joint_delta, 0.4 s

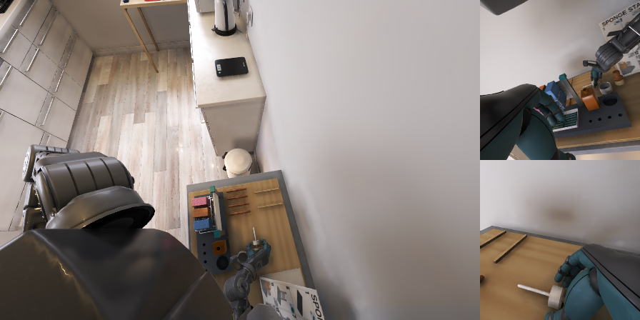R joints -27 29 -55 107 -59 -55 128, 213 -58 35, 26 41 -87, 86 -51 2, 46, tips 15 16 124, 24 77 126, 6 78 125, -10 40 67. L joints -41 56 -108 120 -102 -98 112, -149 163 243, 19 -9 -98, -97 11 -20, 52, tips 15 -13 125, 23 -81 126, 7 -80 125, -10 -40 66. Torso joints 708. Base. Camera 197 45 888, 25 30 -92, 77 -64 0

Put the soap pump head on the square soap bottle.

R502496500494501502500492t500504500i500496500m500495500r500500500 L500500500500500500500501m500501500r500500500 B500500500
